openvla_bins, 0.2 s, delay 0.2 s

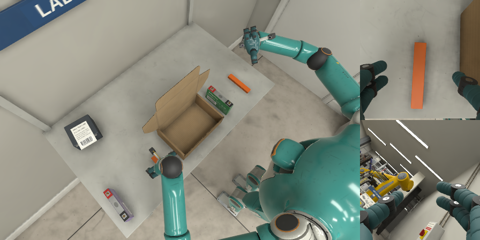R 241 -240 703, -27 46 -85, -28 -88 -39, 46, tips 0 -32 146, 12 31 147, -12 31 147. L -83 185 907, -23 14 96, 74 -62 27, 92, tips 0 55 146, 12 -54 147, -12 -54 147. Base. Camera 996, 3 -37 -93

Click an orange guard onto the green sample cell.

129 146 180 192 146 123 94 128 128 128 128 128 128 128 128 128 128 128 128 128 128 128 186 128 128 128 128 128 128 128 128 128 128 128 128
